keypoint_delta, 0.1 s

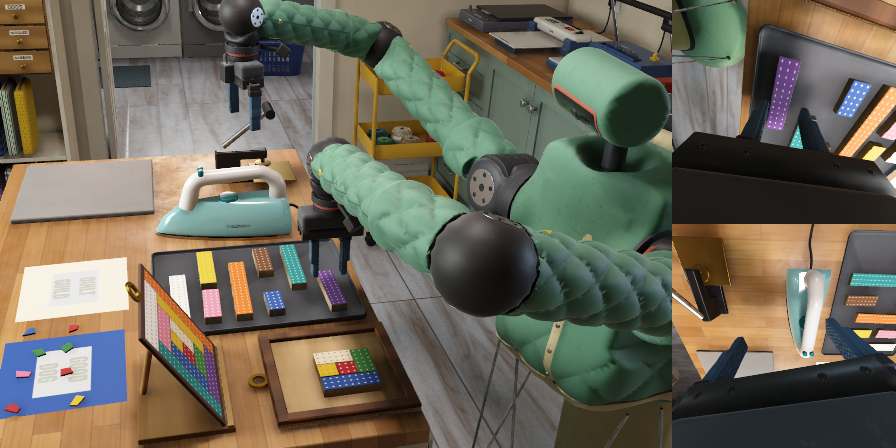R -175 534 1520, 0 100 0, 46 0 -89, 110. L 9 710 1203, 0 100 -1, -97 0 -24, 42. Camera 1669, 1 46 89, 100 -3 0

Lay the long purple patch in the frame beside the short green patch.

R500500500499500500499500500 L496505531498499501498499501
